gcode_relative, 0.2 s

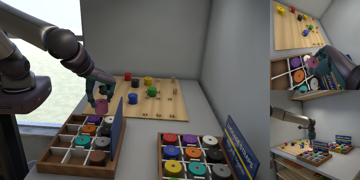R 469 -242 135, 0 0 -100, 76 65 0, 27, tips 15 18 124, 15 75 126, 6 45 65, -10 41 58, -22 41 53. Base. Camera 576 -857 455, 1 91 -41, 100 0 2

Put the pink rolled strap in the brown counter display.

G91 G1 X-15.1 Y-43.8 Z-5.4 A0.0 B0.0 C0.0 S11.2
